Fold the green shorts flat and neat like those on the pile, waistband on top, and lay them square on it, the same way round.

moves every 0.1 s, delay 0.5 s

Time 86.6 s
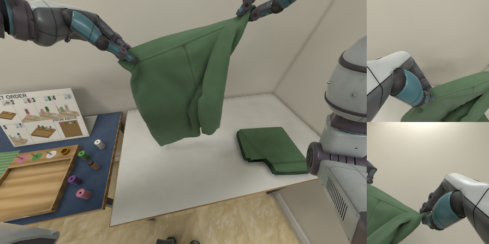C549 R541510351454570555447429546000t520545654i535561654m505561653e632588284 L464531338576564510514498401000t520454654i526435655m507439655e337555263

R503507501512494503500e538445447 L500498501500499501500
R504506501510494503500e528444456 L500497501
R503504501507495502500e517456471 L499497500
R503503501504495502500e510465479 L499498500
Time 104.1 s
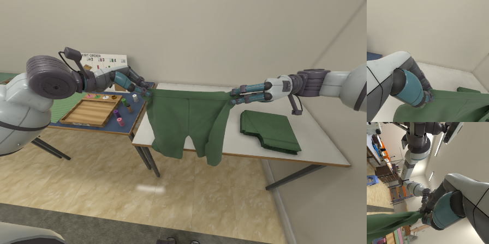C549 R548568343416546530447441439000t520546654i535561655m505561653e660513259 L468568352579561499499500400000t520454654i526435655m507440655e343583258

R506514533497504497500 L502514533501498503500
R506515532497504497500 L502515532502499502500
R505516532497504497500e485503523 L501516532502498501500
R505517531497504497500e485504522 L501517531502498501500
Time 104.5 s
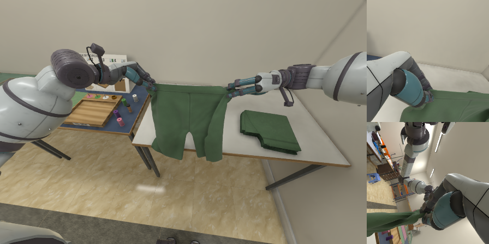C549 R550572358418549530444441442000t520546654i535561655m505561653e655514270 L469572366575566502502500400000t520454654i526435655m507440655e351589270

R505519531497505497500e485505521 L501518531502499501500
R505520530497505497500 L501520530502499501500
R506520530496504497500 L501520530503498502500
R506521529496504497500 L501521529
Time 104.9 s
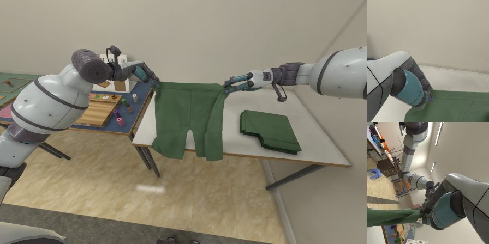C549 R551578372421553531439441447000t520546654i535561655m505561653e648516281 L471579380573568504504501400000t520454654i526435655m507440655e358594278

R505521528497504497500 L500521528502499501500
R505523527497505497500 L500523527502499502500
R505523527496507497500 L500524527502498502500
R505524526495508497500 L500524526503498502500
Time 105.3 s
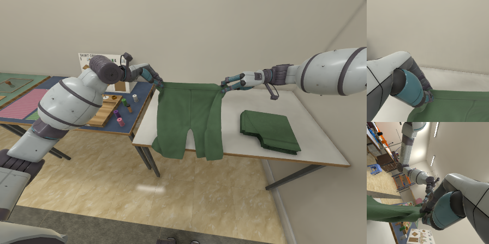C549 R553588385425558532435440453000t520546654i535561655m505561653e641520291 L473588394571570506505504400000t520454654i526435655m507440655e366598283

R505525525495507498500e485512514 L500525525
R505526524495507498500 L500526525502498502500
R505527524496508498500 L499527524502498502500
R505527523496508498500 L499527522502499502500
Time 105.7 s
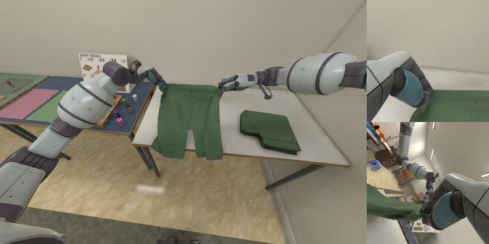C549 R554598397429562533430440461000t520546654i535561655m505561653e634527299 L474598406570571508506506400000t520454654i526435655m507440655e372602288

R505529521495507497500 L500529521502499502500
R505529520495507497500 L499529521503498502500
R504530519495508498500 L499530519503498502500
R504531518495509498500 L499531517502498502500e511506503
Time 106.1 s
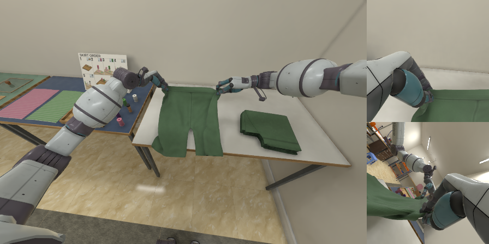C549 R555609407433566535426439473000t520546654i535561655m505561653e627533305 L475609416568573511507509401000t520454654i526435655m507440655e379606291

R504531516495509498500 L499531516502498502500e511505503
R504530514495508498500 L498530515503498503500
R504529512495507498500 L499529512
R503524510497506498500 L498525509502499502500
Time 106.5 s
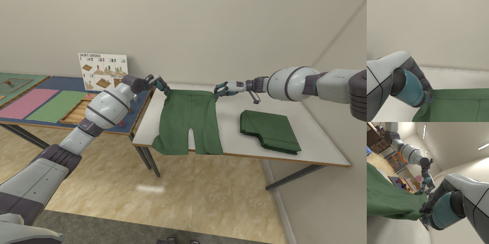C549 R556622416438570535422439485000t520546654i535561655m505561653e620543310 L476622425566574514507512401000t520454654i526435655m507440655e385609293

R504519508498506498500 L497519507502499502500
R503513505498504498500 L498513505
R503507503499503499500 L497508503501499501500
R503503502 L496504502
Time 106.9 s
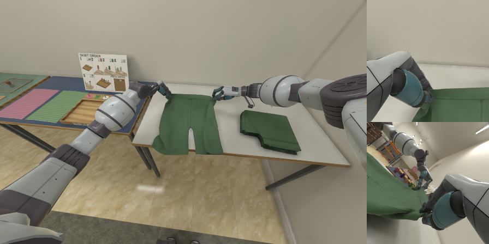C549 R556635422443574535420440498000t520546654i535561655m505561653e613553314 L477636431563576516508514401000t520454654i526435655m507440655e391612295

hold
L497500500
hold
hold
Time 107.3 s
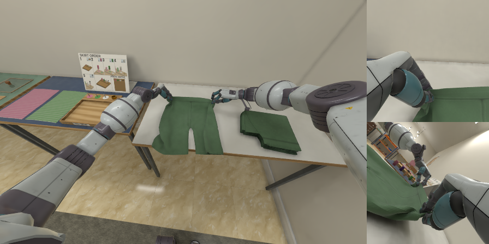C549 R556642425446576536419441504000t520546654i535561655m505561653e610557314 L477642434562577518509516402000t520454654i526435655m507440655e393614295

B506500500
B519500500
R504502502499500499500 B534500500
B547500500
B555500499
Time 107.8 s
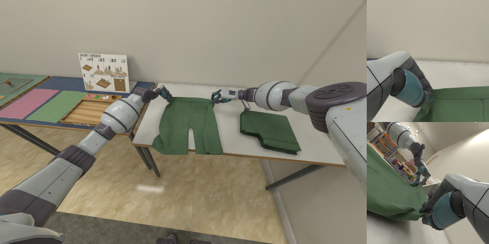C549 R557642425446576537419441505000t520546654i535561655m505561653e610557314 L477642434562577518509516402000t520454654i526435655m507440655e394614295

B558500499
B555500500
B547500500
R503497498 B536500500
